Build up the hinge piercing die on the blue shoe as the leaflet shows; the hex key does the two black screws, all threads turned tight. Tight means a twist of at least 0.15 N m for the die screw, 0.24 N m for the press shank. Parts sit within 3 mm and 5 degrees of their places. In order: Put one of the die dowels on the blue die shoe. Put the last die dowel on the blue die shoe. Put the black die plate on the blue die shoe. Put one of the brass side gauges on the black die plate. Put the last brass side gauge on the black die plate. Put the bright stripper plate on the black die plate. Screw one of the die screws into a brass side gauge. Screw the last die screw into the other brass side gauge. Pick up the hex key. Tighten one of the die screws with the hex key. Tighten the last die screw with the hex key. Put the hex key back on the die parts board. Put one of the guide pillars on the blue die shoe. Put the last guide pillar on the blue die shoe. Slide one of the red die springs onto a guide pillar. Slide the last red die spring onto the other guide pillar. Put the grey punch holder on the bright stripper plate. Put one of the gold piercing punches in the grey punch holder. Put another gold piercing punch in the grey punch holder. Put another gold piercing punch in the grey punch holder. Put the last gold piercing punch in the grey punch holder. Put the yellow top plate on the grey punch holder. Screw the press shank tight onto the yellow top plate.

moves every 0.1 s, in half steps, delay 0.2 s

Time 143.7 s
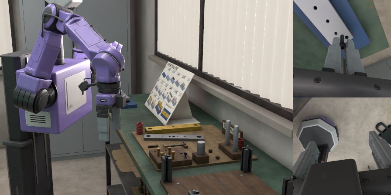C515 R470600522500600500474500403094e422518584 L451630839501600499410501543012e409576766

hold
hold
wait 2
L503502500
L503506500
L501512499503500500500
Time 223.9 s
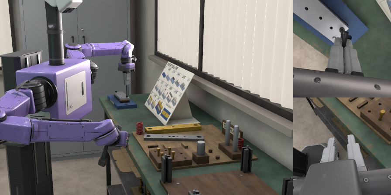C515 R476630579522550584597500474022e386587505 L469625809500600500568500427006e399570762

L499500501500648500500
L501500501500648500500e504480496
L501500501500646500500
L501500501500646500500
L501500501500648500500
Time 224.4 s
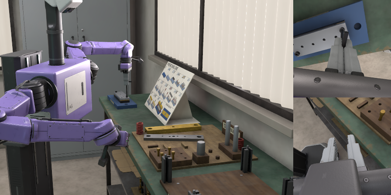C515 R476630579522550584597500474022e386587505 L468625809500600500472500404005e399566761

L501500501500648500500
L500500500500648500500e504484496
L500500500500640500500
L500500500500602500500
hold
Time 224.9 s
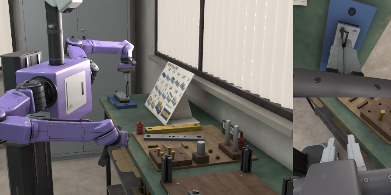C515 R476630579522550584597500474022e386587505 L469625809500600500403500474005e400563761

L500500500499522501500
hold
hold
hold
hold
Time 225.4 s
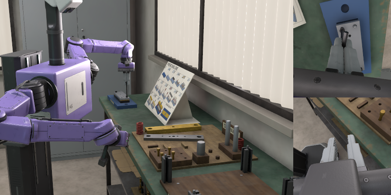C515 R476630579522550584597500474022e386587505 L469625809500600500400500509005e401562760

L500492500500492500500
L500486500500478500500
L499484499500442500500
L499490499500404500500
L499496499500374500500e494506500
L499498499500362500500
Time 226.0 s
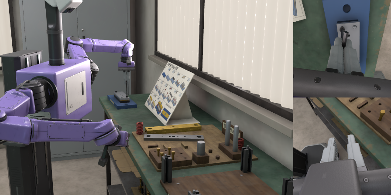C515 R476630579522550584597500474022e386587505 L469624809500600500400500491005e401562760

L499500499500358500500
L499500499501356499500
L499500499501356499500e497510503
L499500499500356500500
L499500499500356500500
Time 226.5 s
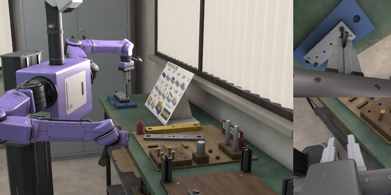C515 R476630579522550584597500474022e386587505 L468623809500600500450500413005e400564760

L501500499500356500500
L501500499500356500500
L501500499500356500500
L501500499500356500500e497516503
L501500499500356500500
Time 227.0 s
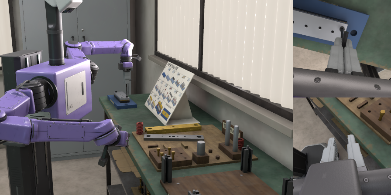C515 R476630579522550584597500474022e386587505 L468624809500600500546500411005e399567761

L501498499500356500500
L501498499500356500500
L501500499500356500500
L501500499500356500500e501520504
L501500501499356501500
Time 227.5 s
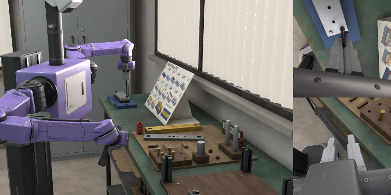C515 R476630579522550584597500474022e386587505 L469623808500600500600500492005e399571762

L501500501500356500500
L501500501500356500500
L501500501500356500500
L501500501500356500500
L500500500500356500500e504526504
